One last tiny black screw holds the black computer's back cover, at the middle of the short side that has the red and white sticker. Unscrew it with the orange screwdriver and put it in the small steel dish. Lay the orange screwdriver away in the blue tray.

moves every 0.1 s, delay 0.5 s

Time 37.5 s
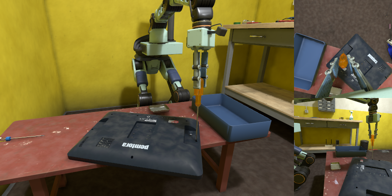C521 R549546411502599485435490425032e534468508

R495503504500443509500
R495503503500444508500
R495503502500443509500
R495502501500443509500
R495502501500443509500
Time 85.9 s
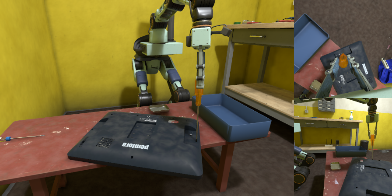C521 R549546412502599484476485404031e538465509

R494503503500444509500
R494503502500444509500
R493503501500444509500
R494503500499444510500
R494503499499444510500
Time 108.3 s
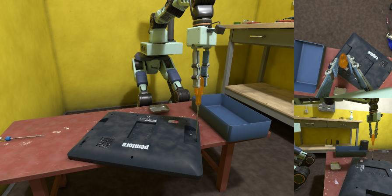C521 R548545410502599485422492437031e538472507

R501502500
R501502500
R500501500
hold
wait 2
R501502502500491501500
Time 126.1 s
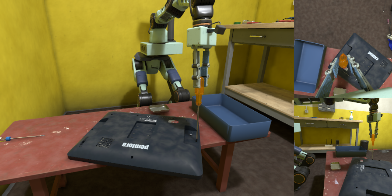C521 R548545410502599485423492437031e538472507

R500501500
hold
hold
R501502502500490502500
R503503503500479504500
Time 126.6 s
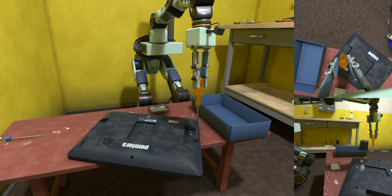C521 R548545410502599485423492437031e538472507

R503503505499464506500
R503503505499452507500
R502503506500446508500
R501503506500446508500
R499503507500445508500
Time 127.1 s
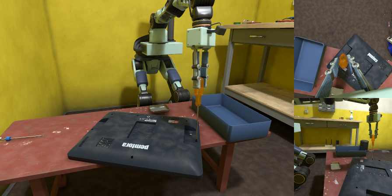C521 R548545410502599485430491429031e538472508

R499503507500446509500
R497503507500444509500
R495503506501444509500e496496501
R494503505501445509500
R494503504500446510500
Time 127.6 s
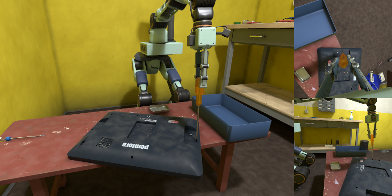C521 R549546413502599484516484403031e541463510

R493502502500446510500
R492502500500446509500
R492502499500446509500
R494502498499445509500
R495501496499446509500
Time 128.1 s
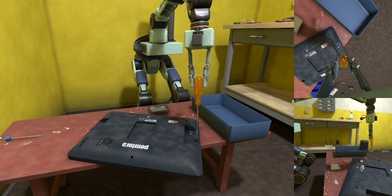C521 R548546415503599484594492468031e539457512

R495501495499445509500
R496501495499445508500
R498501495499445508500
R500501495499446508500
R501501495500444509500
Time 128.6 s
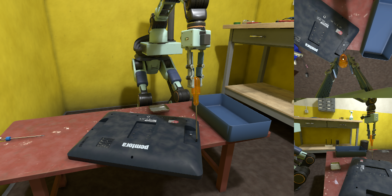C521 R545546415502599485575508565031e534456511

R502501496500446509500
R502501496500445509500
R502502498500446508500
R502502498500449508500
R501502499500468505500
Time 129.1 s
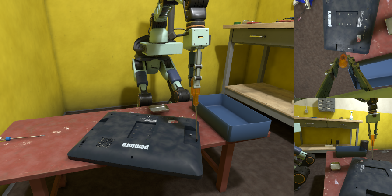C521 R544546412502599484479516597031e529460509

R499502500500490502500
hold
hold
R500499499
R500497499501504500500
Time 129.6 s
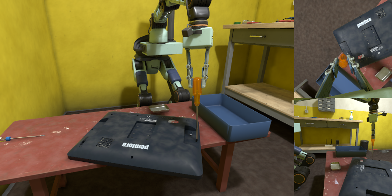C521 R546545410503599485407508536031e529467507

R499495501501523497500
R497494502501543494500
R496495504501552492500
R495499505501553492500
R495500506501554492500
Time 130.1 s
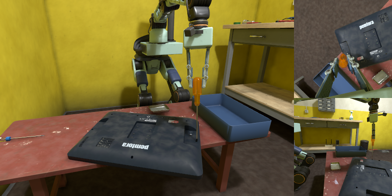C521 R546545410503599485406507533031e529467507

R498500507501553492500
R499500507501554492500
R500500507502553492500
R500501507502553491500
R501500506501554491500
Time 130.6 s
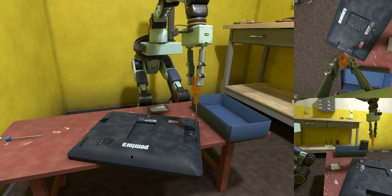C521 R544544412502599485463515592031e529462508

R502499505501553492500
R503500504502552492500
R503500503501553492500
R504499502501553492500
R504499501501554492500
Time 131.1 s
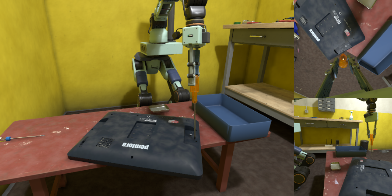C521 R544544416502599485561510578031e531455511

R504500499501553492500
R505500497501553492500
R504499496501553492500
R503499496501554491500
R502499496501554491500
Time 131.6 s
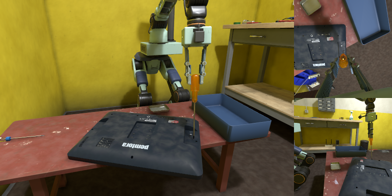C521 R545544418502599485599496489031e536452513

R501499495501552492500
R501500495501552492500
R499499495501554492500
R498499495501554492500
R497499495500553492500
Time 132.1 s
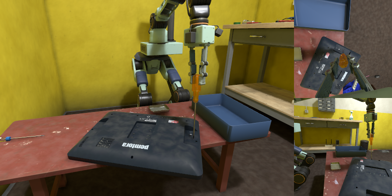C521 R547544416503599485540485410031e540456512

R496500497501550492500
R497500498501530495500
R499499499500510499500
hold
hold
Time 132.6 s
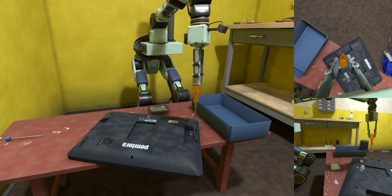C521 R547543413502599485443489419031e542462511

hold
hold
hold
R500500500
hold
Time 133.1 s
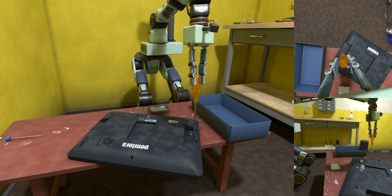C521 R546543412502599485416493446031e542463510

R500500499
R503501495500499500500
R507502491500497500500
R506503493500495501500
R503503497500494501500
R500501499500495500500
R500501500500498500500
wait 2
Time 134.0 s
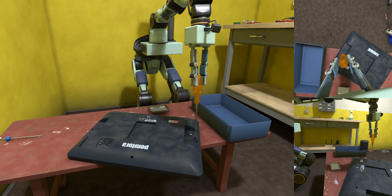C521 R547544410502599485418493444031e540469508

R499500499
R499501499
R499502500
R500501500
R501501500
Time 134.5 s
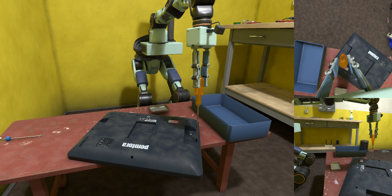C521 R548545410502599485421493439031e538473507

hold
hold
hold
R500500500
R501498500
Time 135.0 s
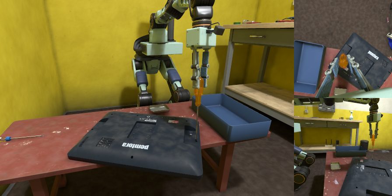C521 R548545409502599485421493439031e538474507

hold
R500500500
R500501499
R500501499
R500501500
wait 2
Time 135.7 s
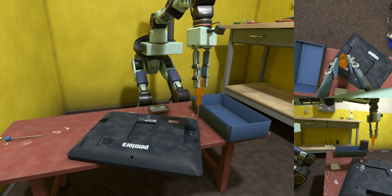C521 R548545409502599485421493439031e538474507

hold
R500499500
R499498500
hold
R500499500
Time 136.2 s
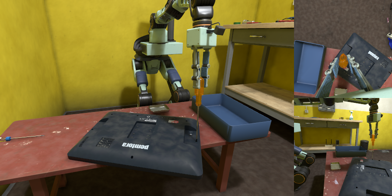C521 R548545409502599485421493439031e538474507

R500501500
R500502500
hold
hold
R500502501500499500500
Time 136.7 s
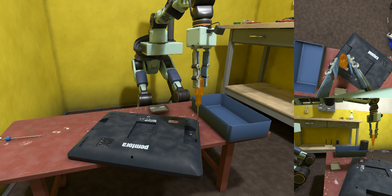C521 R548545409502599485421493439031e538474507

R500502502500497500500
R501503502500490502500
R502503503500481503500
R502503504500466505500
R503503505500452507500
R502503506500446508500
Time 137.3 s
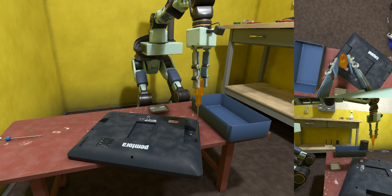C521 R548545410502599485422492438031e538473507

R501503507500444509500
R500503507500446509500e504490504
R499503507500446509500
R497503506500445509500
R495503506500444509500
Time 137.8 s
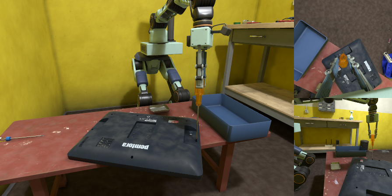C521 R549545411502599484462486408031e541467509

R494503505500445509500
R494503504500445509500
R493503502500445509500
R493503501500444509500
R493502499500445510500
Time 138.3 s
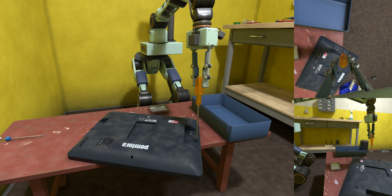C521 R549546414502599484563486424031e542460511

R493502498500445510500
R493502497499446509500
R495502495499444509500
R497502494499446509500
R498502494499446508500
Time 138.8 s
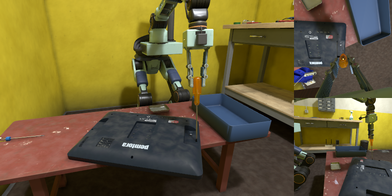C521 R546546416503599484598500517031e537456512

R499502494499446508500
R500502495499446508500
R501502495499445508500
R502502496499445508500
R503502497499444509500
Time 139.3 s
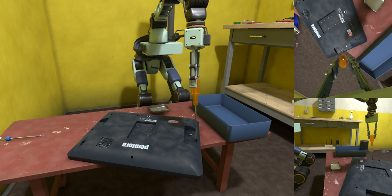C521 R544546414502599485532514594031e532459510

R503502497499449508500
R501503498500469505500
hold
hold
R499503500
